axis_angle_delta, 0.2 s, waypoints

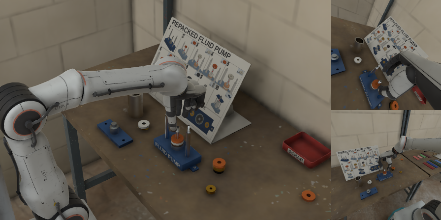R 511 143 146, 2 3 -100, 78 63 4, 53, tips 22 29 177, 33 104 178, 9 103 178, -14 57 94, -31 55 84. Base. Camera -153 -884 1104, 41 68 -60, 86 -52 0

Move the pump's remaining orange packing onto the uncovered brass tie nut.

position: -0.1 -0.2 -6.4; rotation: -0.93 -0.02 -0.36 0.5; gripper: 5.4; thumb: 0.0 0.0 0.0; index: 0.0 0.0 0.0; ring: 0.0 0.0 -0.1; little: 0.0 0.1 -0.1
base: 0.0 0.0 0.0
